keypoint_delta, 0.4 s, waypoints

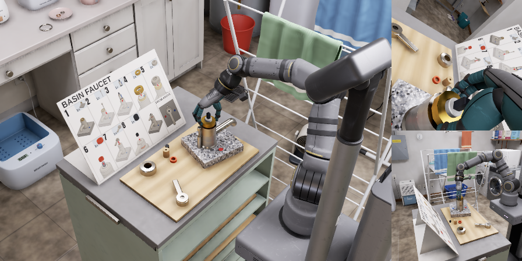R 42 1066 1262, 1 100 -1, -97 1 -24, 41, tips 11 13 105, 21 67 105, 5 66 105. Base. Camera 1212, 0 66 75, 100 0 0

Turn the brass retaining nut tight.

R501501499475499455524499545t505533490i498483496m500484495 B500500500
